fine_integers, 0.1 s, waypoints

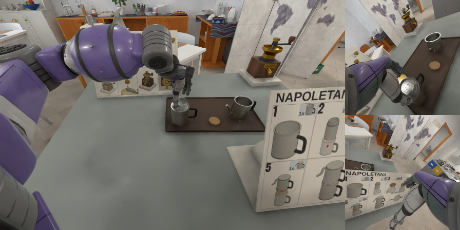R 447 -213 379, 0 0 -100, 100 0 0, 96, tips 15 -12 123, 21 106 124, 4 106 125, -13 107 122. L 519 267 123, 2 1 -100, -99 -13 -2, 67, tips 16 -5 124, 24 -87 126, 6 -86 126, -10 -42 59. Base. Head 37 43. Camera 179 50 414, 58 44 -69, 60 -80 0
44674,-21258,37885,-22210,-22215,3,9600,1494,-1203,12307,2111,10564,12424,395,10632,12533,-1255,10668,12163,51866,26667,12273,-23481,20591,-84,6696,1582,-478,12447,2396,-8704,12600,630,-8645,12561,-995,-4185,5900,0,0,0,6455,7576

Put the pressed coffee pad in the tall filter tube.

44643,-21213,37853,-22209,-22216,3,9600,1492,-1200,12307,2112,10562,12425,393,10631,12533,-1256,10666,12164,51868,26689,13632,-23478,20599,-67,7282,1486,-284,12444,2396,-9011,12594,626,-8966,12554,-995,-4065,6512,-7,-19,1,6414,7548
